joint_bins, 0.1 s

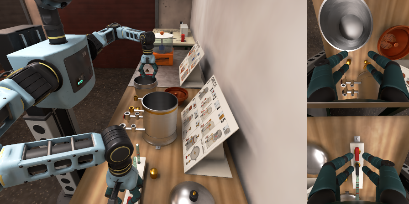R joints 122 89 -134 120 -96 79 32, 375 -380 116, 0 0 -100, -100 1 0, 19, tips 19 -18 131, 19 18 131, -19 18 131, -19 -18 131. L joints 129 85 -126 129 -85 90 42, 363 320 201, 0 0 -100, 100 -1 0, 44, tips 19 30 131, 19 -30 131, -19 -30 131, -19 30 131. Torso joints 652. Base. Camera 492 -646 634, -9 83 -55, 100 10 -2

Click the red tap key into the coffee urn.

127 127 127 127 127 126 128 43 128 128 128 128 128 128 128 128 128 128 128 128 128 128 128 128 128 128 128 100 128 128 128 128 128 128 128 128 128 128 128 128 128 128 128 128
